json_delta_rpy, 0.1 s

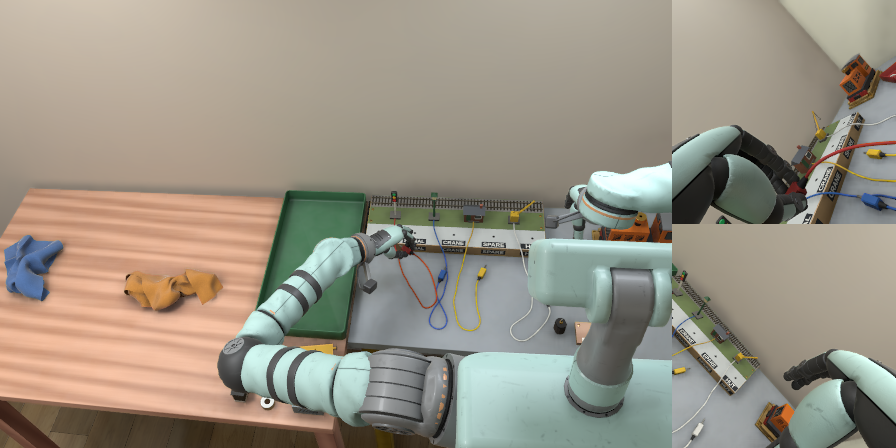R 402 -39 327, 0 0 -100, 100 0 0, 81, tips 13 -10 103, 18 89 104, 3 90 105. L 498 257 120, 29 -40 -87, -63 60 -49, 7, tips 13 -29 104, 17 -49 105, 3 -48 105. Camera -347 192 1236, 62 16 -77, 11 -99 -11

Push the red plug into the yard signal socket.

{"left": {"position": {"x": 1.8, "y": 0.1, "z": 0.0}, "rotation": {"roll": -2.6, "pitch": 0.1, "yaw": 3.1}, "grip": 0.00}}
